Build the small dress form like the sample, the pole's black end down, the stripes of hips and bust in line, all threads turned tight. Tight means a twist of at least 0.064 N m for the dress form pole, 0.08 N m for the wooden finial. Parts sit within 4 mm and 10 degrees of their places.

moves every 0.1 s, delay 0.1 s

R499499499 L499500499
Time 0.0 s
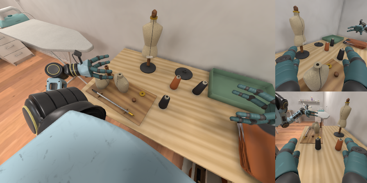C556 R594577290417522551552497585112t519434631i519566631m481566631r481434631e606593199 L463579342595510530530495405112t519566631i519434631m481434631r481566631e418606257 E537556

R499498499 L499498499
R500494499e500494500 L499493499e500494500
R500487499e500487500 L500486499e500487500
R500479499e500479500 L500479499e500479500
R499472499e500474501 L500473499e500474501
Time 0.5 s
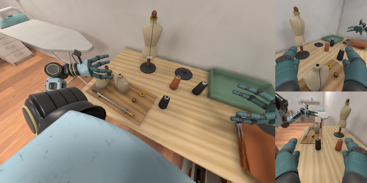C556 R594576290417522551552497585112t519434631i519566631m481566631r481434631e606592199 L463579341595510530530495405112t519566631i519434631m481434631r481566631e418605257 E537556

R499466499e501470501 L499466499e498471502
R499467499e501470501 L499467499e499471502
R499469499e501471501 L499469499e499471501
R500471499e500472501 L500471499e500472500
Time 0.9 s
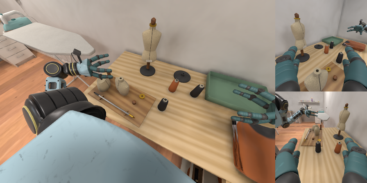C556 R594575290417523551552497585112t519434631i519566631m481566631r481434631e606591200 L463578341595511530530495405112t519566631i519434631m481434631r481566631e418605257 E537556

R500471499e500472501 L500471499e500472500
R500470499e500471501 L500471499e500472501
R499470499e500471500 L499471499e500472501
R499472499e500472500 L499472499e500472500
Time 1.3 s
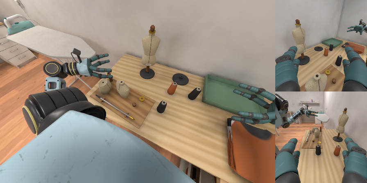C556 R594575290417523551552497585112t519434631i519566631m481566631r481434631e606591200 L463577341595510530530495405112t519566631i519434631m481434631r481566631e417605257 E537556

R499473499e500472500 L499472499e500472500
R499473499e500472500 L500473499e500472500
R500472499e500472500 L500472499e500472500
R500472499e500472500 L500472499e500472500
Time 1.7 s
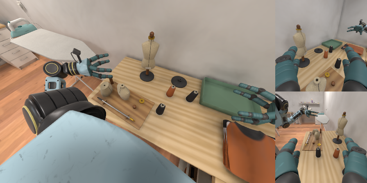C556 R594575290417523551552497585112t519434631i519566631m481566631r481434631e606592200 L463577341595510530530495405112t519566631i519434631m481434631r481566631e417606257 E537556

R500472499e500472501 L499472499e500472500
R499471499e500472500 L499472499e500472500
R499474499e499473500 L499474499e501473500
R499478499e498474499 L499479499e503473498
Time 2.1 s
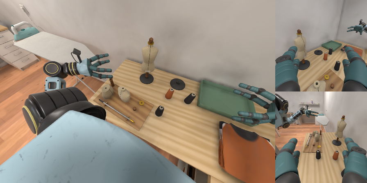C556 R594575290417523551552497585112t519434631i519566631m481566631r481434631e606591200 L463578341595510530530495405112t519566631i519434631m481434631r481566631e417605257 E537556

R499486499e498482499 L500486499e502481498
hold
hold
hold
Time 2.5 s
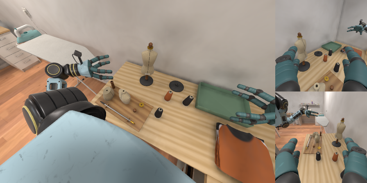C556 R594577290417523551552497585112t519434631i519566631m481566631r481434631e606593199 L463580342595510530530495405112t519566631i519434631m481434631r481566631e418606256 E537556

L499498499
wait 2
R500499499
B506499499
B517496498
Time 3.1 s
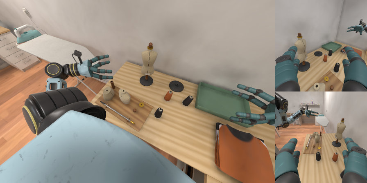C556 R594577290417523551552497585112t519434631i519566631m481566631r481434631e606593200 L463579341595510530530495405112t519566631i519434631m481434631r481566631e418606257 E537556

B529494497
B540492496
B548490495
B554488495
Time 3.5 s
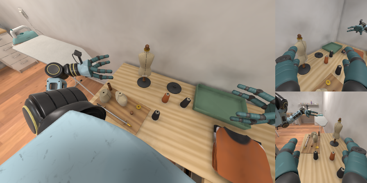C555 R595576290417523551552497585112t519434631i519566631m481566631r481434631e607593201 L463579342595510530530495405112t519566631i519434631m481434631r481566631e419606258 E537556

B557487494
B558488494
B555489494
B549490495
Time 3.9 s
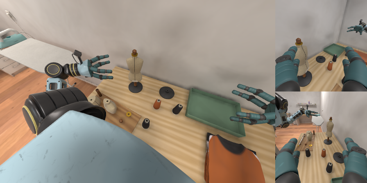C556 R594577290417522551552497585112t519434631i519566631m481566631r481434631e607593201 L463579342595511530530495405112t519566631i519434631m481434631r481566631e420606259 E537556

B541491496
B531493497
B519496498
hold
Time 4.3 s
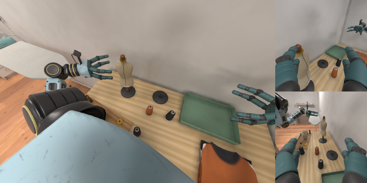C556 R594577289417522551552497585112t519434631i519566631m481566631r481434631e605593198 L462579341595511530530495405112t519566631i519434631m481434631r481566631e417606255 E537556

hold
hold
hold
hold
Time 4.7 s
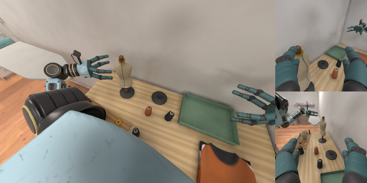C556 R594576290417523551552497585112t519434631i519566631m481566631r481434631e606593200 L463579341595510530530495405112t519566631i519434631m481434631r481566631e419606257 E537556

hold
hold
hold
hold
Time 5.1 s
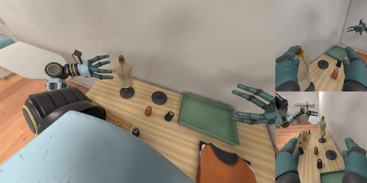C556 R594577290417522551552497585112t519434631i519566631m481566631r481434631e605593199 L463579341595511530530495405112t519566631i519434631m481434631r481566631e418606256 E537556

hold
hold
hold
E493499
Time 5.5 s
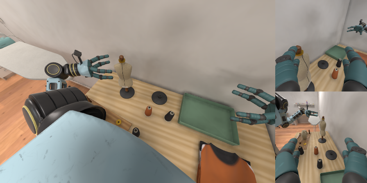C556 R595577290417523551552497585112t519434631i519566631m481566631r481434631e606593200 L463579342595510530530495405112t519566631i519434631m481434631r481566631e418606257 E537556

E478497
E466495
E468495
hold
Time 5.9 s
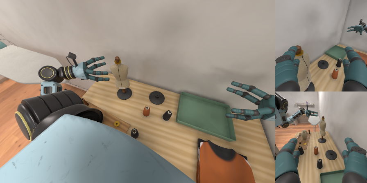C555 R590577296414523546546497589112t519434631i519566631m481566631r481434631e608593206 L455579339593510536537495407112t519566631i519434631m481434631r481566631e416606251 E533555

hold
hold
hold
hold
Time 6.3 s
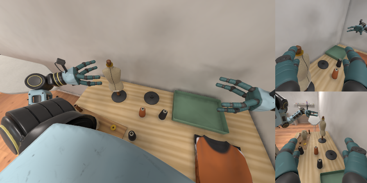C554 R586577302411523539540497592112t519434631i519566631m481566631r481434631e609593214 L448580335590510542543495410112t519566631i519434631m481434631r481566631e415606244 E529554

hold
L495508493499502504500t500498500i500503500m500503500r500497500
L491517486497505508500t500488500i500512500m500512500r500488500
L483529476495508513500t500488500i500512500m500512500r500488500
L477537468494510516500t500489500i500511500m500511500r500489500
L471541461494511518500t500489500i500511500m500511500r500489500
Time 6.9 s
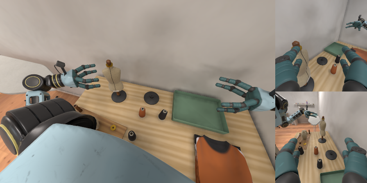C554 R586577302411522539540497592112t519434631i519566631m481566631r481434631e609593214 L446584331591517539540495408097t519556631i519443631m481443631r481557631e414605242 E529554

L468542457494512519500t500489500i500511500m500511500r500489500
L466541455495512519500t500489500i500511500m500511500r500489500
L464539454495512519500t500489500i500511500m500511500r500489500
L463538453496511518500t500489500i500511500m500511500r500489500
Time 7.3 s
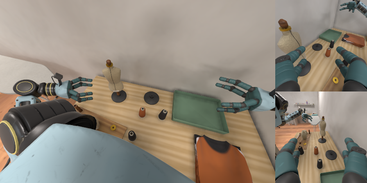C554 R586577302411522539540497592112t519434631i519566631m481566631r481434631e609593214 L436598319589537526530496405072t519543631i519455631m481455631r481545631e412600236 E529554

L463538453496511518500t500489500i500511500m500511500r500489500
L463538452497511519500t500495500i500511500m500511500r500489500
L463537452497512519500t500495500i500505500m500505500r500495500
L463537452498512520500t500498499i500502499m500502499r500498499
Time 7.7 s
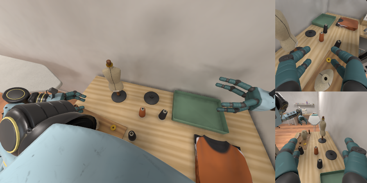C554 R586577302411522539540497592112t519434631i519566631m481566631r481434631e609593214 L423612302581557513518498402046t519531631i519469632m481469632r481531632e412593226 E529554

L463537453498512520500t500493498i500507498m500507498r500493498
L463538454499513521500t500499500i500502500m500502500r500498500
L465538456499513522500t500496500i500508499m500508499r500492499
L468537459500513522500t500502501i500499501m500499501r500501501
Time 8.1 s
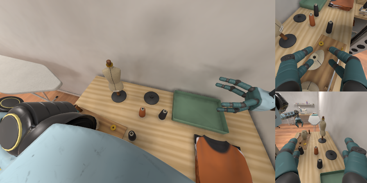C554 R586577302411522539540497592112t519434631i519566631m481566631r481434631e609593214 L413623289570571504507499400037t519526630i519473630m481473630r481527630e413590221 E529554

L471535463501513522500
L474534467502513522500
L478533472502514522500i500498500m500498500r500502500e517493483
L482532476503513522500e521497484
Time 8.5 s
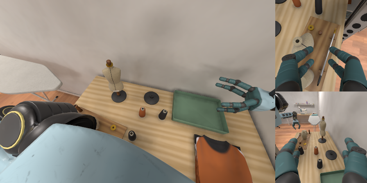C554 R586577302411523539540497592112t519434631i519566631m481566631r481434631e609593214 L402636276549587496492500400039t519528631i519473631m481473631r481527631e417585214 E529554

L486531481504513522500
L490529486504513522500
L493528490505513521500
L497527495506513521500
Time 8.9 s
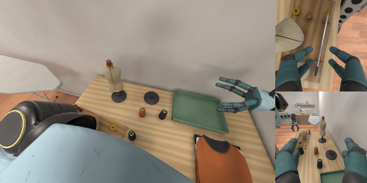C554 R586577302411523539540497592112t519434631i519566631m481566631r481434631e609593214 L397646270527596494478500403040t519528631i519472631m481472631r481528631e425584209 E529554

L500525499507512520500
L503521502506511517500
L504516503505508513500
L503510502503505508500
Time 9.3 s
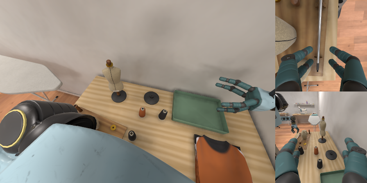C554 R586577302411523539540497592112t519434631i519566631m481566631r481434631e609593214 L397654269508600497466500406040t519528631i519472631m481472631r481528631e431584206 E529554

hold
L500502500501501502500
hold
hold
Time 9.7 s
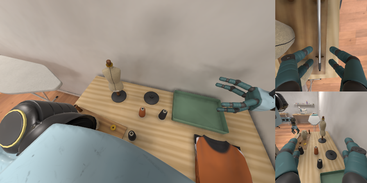C554 R586577302411522539540497592112t519434631i519566631m481566631r481434631e609593214 L397656270500600500462500408040t519528631i519472631m481472631r481528631e434584205 E529554

hold
L502510501
L503521503
L504532504500499499500
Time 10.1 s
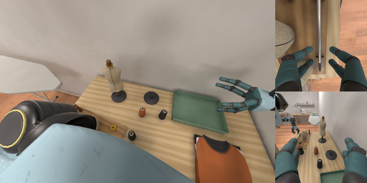C554 R586577302411522539540497592112t519434631i519566631m481566631r481434631e609593214 L398659270500600500462500408040t519528631i519472631m481472631r481528631e434585206 E529554

L503536504
L502534502
L501529501
L500525499
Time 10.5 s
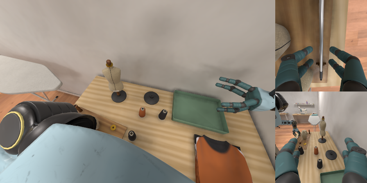C554 R586577302411523539540497592112t519434631i519566631m481566631r481434631e609593214 L399670271501600500463500407040t519528631i519472631m481472631r481528631e434589209 E529554

L500521499
L499514499
hold
hold
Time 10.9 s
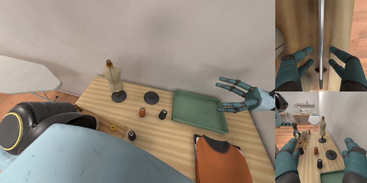C554 R586577302411522539540497592112t519434631i519566631m481566631r481434631e609593214 L399675271501600500463500407040t519528631i519472631m481472631r481528631e434591210 E529554

L500501500
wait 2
Lt500495500i500505500m500505500r500495500
hold
Lt500495500i500505500m500505500r500495500
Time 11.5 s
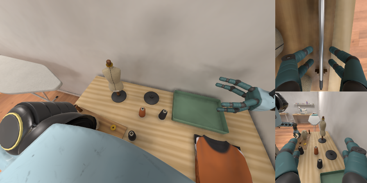C554 R586577302411522539540497592112t519434631i519566631m481566631r481434631e609593214 L399675271500600500463500407035t519525631i519474631m481474631r481526631e434591210 E529554

Lt500495500i500505500m500505500r500495500
Lt500495500i500505500m500505500r500495500
Lt500495500i500505500m500505500r500495500
Lt500495500i500505500m500505500r500495500
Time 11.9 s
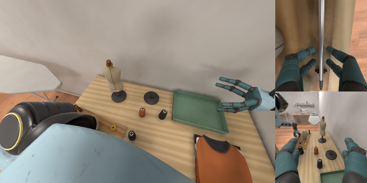C554 R586577302411522539540497592112t519434631i519566631m481566631r481434631e609593214 L399675271500600500463500407023t519519631i519480631m481480631r481520631e434591210 E529554

Lt500495500i500505500m500505500r500495500
Lt500495500i500505500m500505500r500495500
Lt500495500i500505500m500505500r500495500
Lt500495500i500505500m500505500r500495500
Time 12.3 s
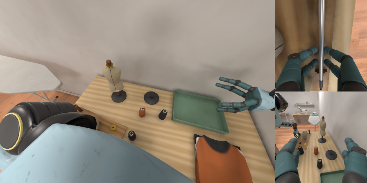C554 R586577302411522539540497592112t519434631i519566631m481566631r481434631e609593214 L399675271500600500463500407012t519513631i519485631m481485631r481515631e434591210 E529554

Lt500499500i500505500m500505500r500495500
Lt500498499i500502499m500502499r500499499
Lt500493497i500509496m500508496r500492496
Lt500488495i500515493m500515493r500485493
Lt500486494i500520491m500519491r500481491
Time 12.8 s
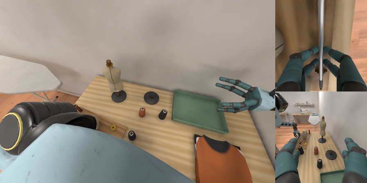C554 R586577302411522539540497592112t519434631i519566631m481566631r481434631e609593214 L399675271501600500463500407007t519511631i519488631m481488631r481511631e434591210 E529554

L499496500i500519491
L499489500m500519491
L499482500
L500477499e503493494
L500475499
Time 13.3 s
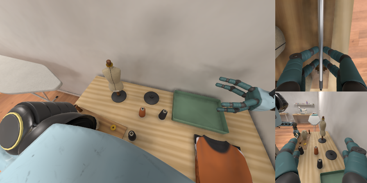C554 R586577302411522539540497592112t519434631i519566631m481566631r481434631e609593214 L399672271500600500463500407006t519510631i519488631m481488631r481511630e434590209 E529554

L500476499
L499481500
L500489500
L499495500
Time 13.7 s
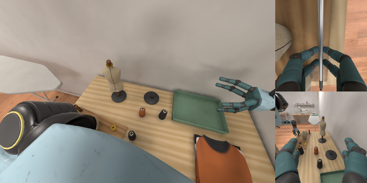C554 R586577302411522539540497592112t519434631i519566631m481566631r481434631e609593214 L399665271500600500463500407006t519510631i519488631m481488631r481511630e434588207 E529554

hold
hold
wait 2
L496486503500499499500
L493471508501498498500e497502502
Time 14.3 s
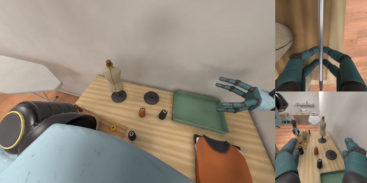C554 R586577302411522539540497592112t519434631i519566631m481566631r481434631e609593214 L399664271500600500463500407006t519510631i519488631m481488631r481511630e434587207 E529554

L492453516503496495500e500511508
L495443524505495492500e498518514
L502438531507492488500e490518517
L511439536508490486500e482517520
